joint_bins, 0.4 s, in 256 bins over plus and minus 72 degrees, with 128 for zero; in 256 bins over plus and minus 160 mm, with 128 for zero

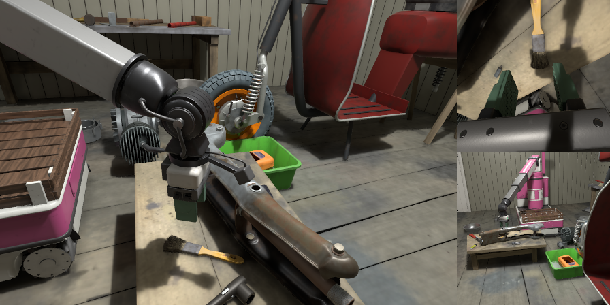R joints 31 66 217 219 0 -66 -2, 700 -462 335, 0 1 -100, -49 -87 -1, 48. Camera 615 -859 666, 32 82 -47, 94 -34 4

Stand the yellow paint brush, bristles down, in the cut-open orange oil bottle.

129 125 136 136 128 132 133 131
